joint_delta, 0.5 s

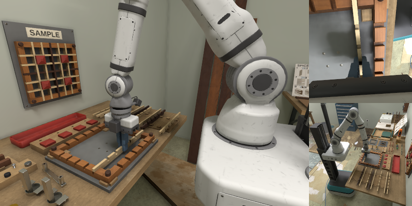R joints -7 33 133 0 13 105, 431 49 33, 0 0 -100, -99 14 0, 7. Torso joints 530. Base. Camera 163 481 361, 31 -90 -31, -94 -33 1

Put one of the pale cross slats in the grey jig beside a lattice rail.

R500520497500483500493 B500500500
